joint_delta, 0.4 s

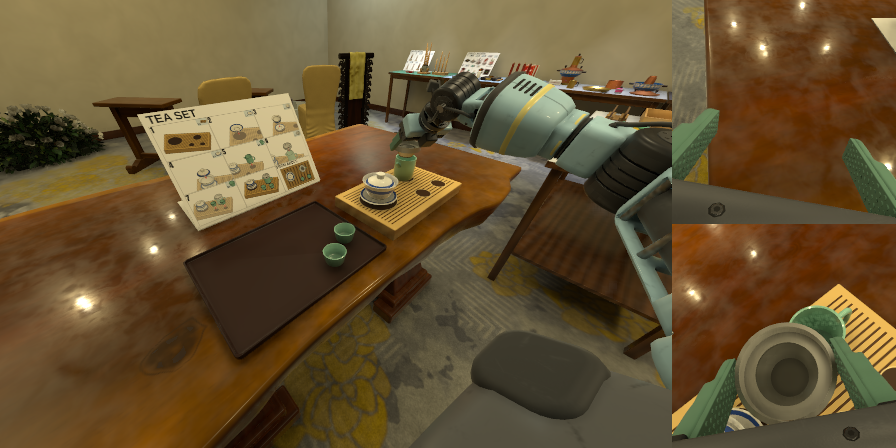R joints 141 67 -96 73 -108 58 31, 689 -591 927, 67 -23 -70, -33 -94 0, 75. L joints 99 79 -45 128 -117 65 38, 557 349 936, 79 -13 -60, -20 -98 -4, 105. Torso joints 252. Base. Head -33 38. Camera 232 -48 1165, 66 -43 -61, -55 -84 0

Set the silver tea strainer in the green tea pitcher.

R477492498467495476505481 B500500500
